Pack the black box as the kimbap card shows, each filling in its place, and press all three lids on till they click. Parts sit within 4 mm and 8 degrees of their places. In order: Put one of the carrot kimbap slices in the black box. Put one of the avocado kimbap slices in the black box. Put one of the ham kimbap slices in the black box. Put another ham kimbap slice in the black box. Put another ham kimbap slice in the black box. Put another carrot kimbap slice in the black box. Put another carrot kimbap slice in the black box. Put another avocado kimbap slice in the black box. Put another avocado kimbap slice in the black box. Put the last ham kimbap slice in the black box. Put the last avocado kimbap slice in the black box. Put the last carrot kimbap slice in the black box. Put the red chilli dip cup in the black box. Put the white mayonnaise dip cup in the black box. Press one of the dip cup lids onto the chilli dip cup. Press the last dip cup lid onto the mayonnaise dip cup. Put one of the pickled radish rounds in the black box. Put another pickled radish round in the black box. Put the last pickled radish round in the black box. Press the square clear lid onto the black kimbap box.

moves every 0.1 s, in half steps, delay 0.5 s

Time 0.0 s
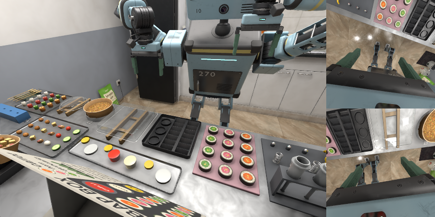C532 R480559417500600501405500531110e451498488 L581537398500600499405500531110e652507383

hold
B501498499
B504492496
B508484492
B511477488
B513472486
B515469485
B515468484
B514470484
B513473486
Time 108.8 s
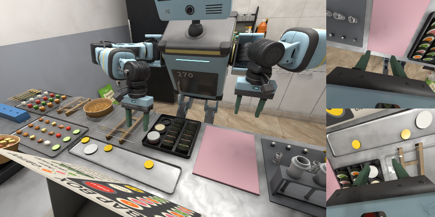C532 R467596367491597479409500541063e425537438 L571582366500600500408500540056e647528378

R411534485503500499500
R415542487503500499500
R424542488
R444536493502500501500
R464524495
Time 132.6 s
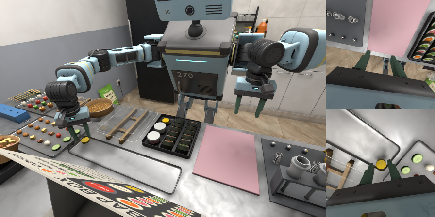C532 R409609371500600500407500463039e417548448 L571582366500600500408500540056e647529378

R500518500
R500512500
R500506500
hold
R500500500500500500497
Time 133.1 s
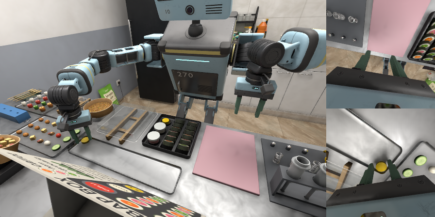C532 R409614371500600500407500463039e417549447 L571582366500600500408500540056e647529378

R500500500500500500496
hold
R500500500500500500497
hold
R500500500500500500497
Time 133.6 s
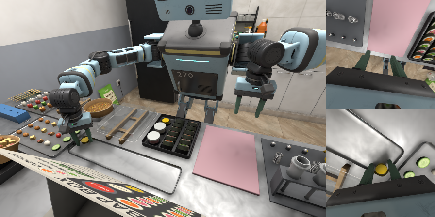C532 R409616371500600500407500463039e417551447 L571582366500600500408500540056e647529378

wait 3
R503500495
R504500489
R506498485
R507498483
R506500485
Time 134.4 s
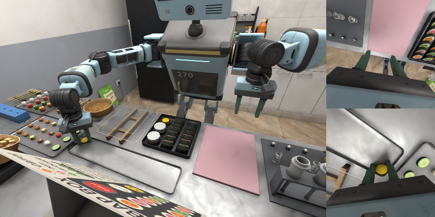C532 R409616371500600500407500463031e417551447 L571582366500600500408500540056e647529378

R505500487
hold
R499500497499500502511
hold
R500500500500500500500
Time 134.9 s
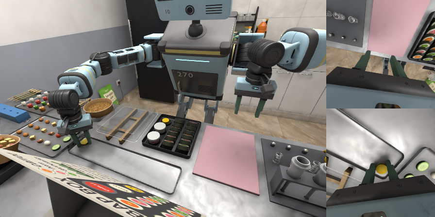C532 R411616368500600500407500463031e419551444 L571582366500600500408500540056e647529378

hold
hold
R499500506
R496500511
R492500514
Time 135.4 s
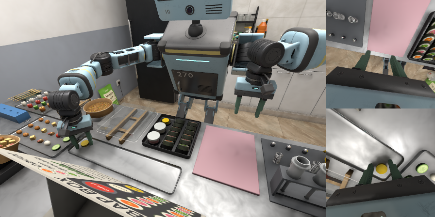C532 R411616366500600500407500463042e420551442 L571582366500600500408500540056e647529378

R495500513
hold
R499500502
hold
hold
R500502500500500500497
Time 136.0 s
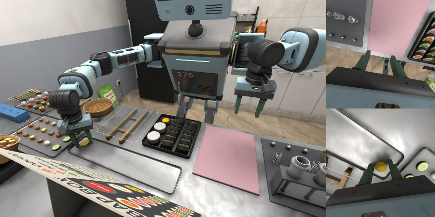C532 R410616368500600500407500463042e419551445 L571582366500600500408500540056e647529378

hold
R498500499500500500497
hold
R500500500500500500497
hold
R500500500500500500497
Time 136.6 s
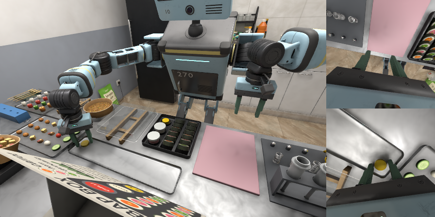C532 R410616369500600500407500463039e418551445 L571582366500600500408500540056e647529378

hold
hold
R500498500
R500488500
R502472501
R511448504500502500500
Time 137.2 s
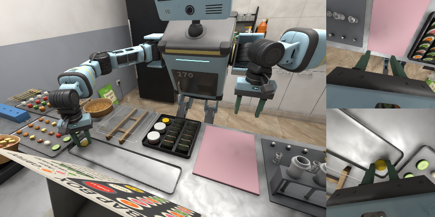C532 R410616369500600500407500463032e418551445 L571582366500600500408500540056e647529378

R524432510500506500500e491462516
R544430516500512500500e489460519
R562440525501516498500e488466521
R580460530501520498500e488472525
R591482535502524501500
R597492536500526500500
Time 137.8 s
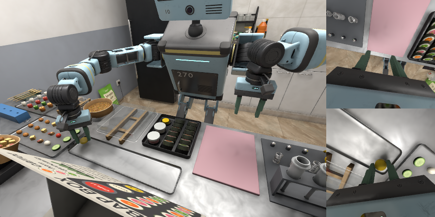C532 R411610369500600500407500464032e418548446 L571582366500600500408500540056e647529378

R600498535501526498500
R599500537501526498500
R600502535501526498500
R600502535501526498500e510490487
R600502535501524498500e513488482
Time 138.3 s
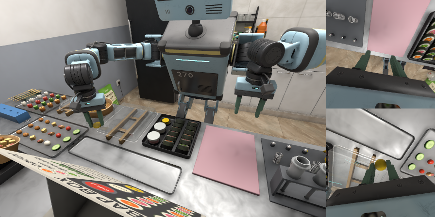C532 R429596376499600500402499480032e414540452 L571582366500600500408500540056e647528378

R599500537501524498500e519486476
R599502537501526498500
R599506537501526498500
R598510534500526500500
R590520532500524500500
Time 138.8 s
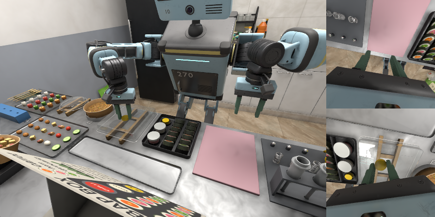C532 R456596386499600500400499505032e415538451 L571582366500600500408500540056e647528378

R579530528501520498500
R555532521501514498500e526506471
R531528514500508500500
R513516505498504499500
hold
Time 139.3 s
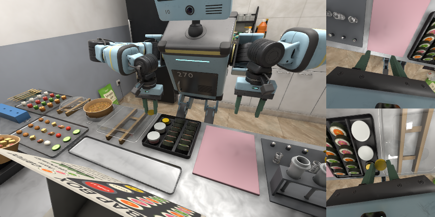C532 R484597396499600500404499529032e422535442 L571582366500600500408500540056e647529378

R500500500501500498500
hold
hold
R498512499 L500500500500500500497
R497526498
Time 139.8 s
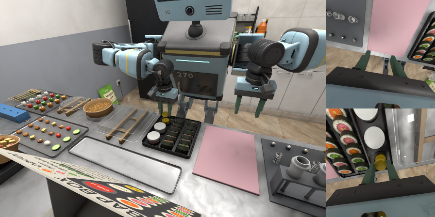C532 R497604401499600500408500540032e429537435 L571582366500600500408500540056e647529378

R498530499 L500500500500500500497
R499524497
R501516498 L500500500500500500497
R500510500500500500506 L497500501
R500506500 L484502504500500500497
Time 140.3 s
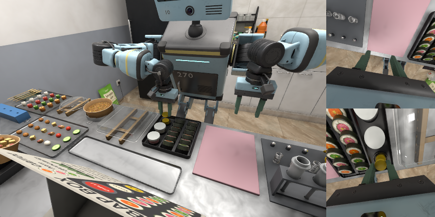C532 R497605401500600500408500540032e428538435 L571582366500600500408500540053e647529378

R500500500 L465506508
R500488500 L439510513501500503497
R497474501 L420514518502500504500e433480468
R490454501 L408514522502500504497e418480466
R479440504498500499497 L403514522501500505500e407486469
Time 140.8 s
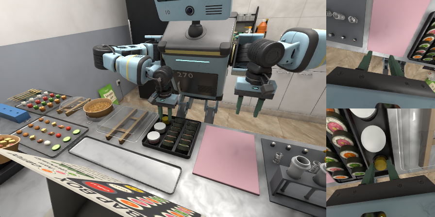C532 R497611400500600500408500540038e429542434 L571582366500600500408500540047e647529378

R454448508 L402516521501500505497e411490473
R427462510499500497500 L402516521501500505500
R411480513499500495497 L401514523501500505497
R402492512499500495500e441506584 L402514524
R400498513499500495497e446512589 L403516522500500504497
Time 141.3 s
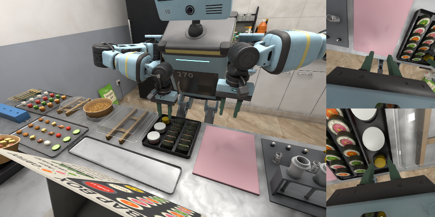C532 R496605400500600500408500540038e428538436 L553585370498600502408498540038e631525370

R400498513498500496500e454514587 L403516519501500505500e409504500
R400500513498500496497e461514586 L402516521501500505497
R400500513499500495500e470516580 L403514522501500505500
R399500515499500495497e476518576 L403514522501500505497
R400500513498500496500e482514570 L404514520
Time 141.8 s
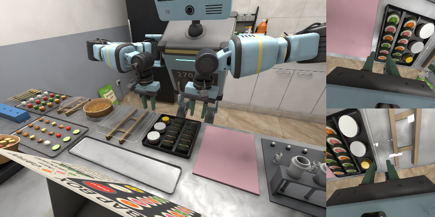C532 R476596403504600498408504540032e414536453 L526589377495600503409494540032e605524365

R404504513498500496497e487514562 L406516521500500504497
R411508510498500496500e491512551 L412514520501500505500
R432514509499500497497 L434512514501500505497
R458514505 L458510508
R480506502500502500497 L480504502499500502497
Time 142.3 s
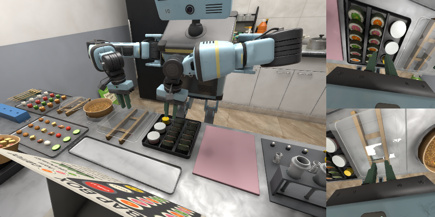C532 R448596407509599496409510540023e405541477 L499593383491599505409489540023e579526367

L495502501
R500500500499500502497 L501500498500500500497
hold
R500500500500500500497 L500500500500500500497
hold
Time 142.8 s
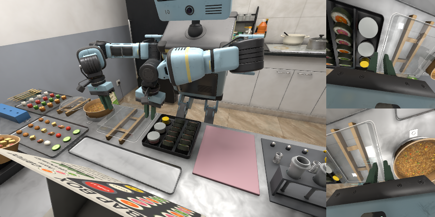C532 R427599410513599495409514539017e402544488 L479597388488599506409486539017e561532373

R500500500500500500497 L500500500500500500497
hold
hold
hold
R500502500 L500502500
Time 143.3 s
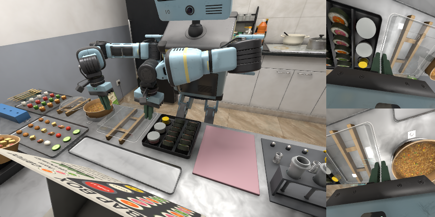C532 R426599410512599495409514540006e402544489 L478597388488599506409486539006e560532373

R498512499 L500512500
R497524501 L501524498
R499534502 L501534498500502500500
R500540500 L500538500
R500532500 L500532500
R501520498 L498520499
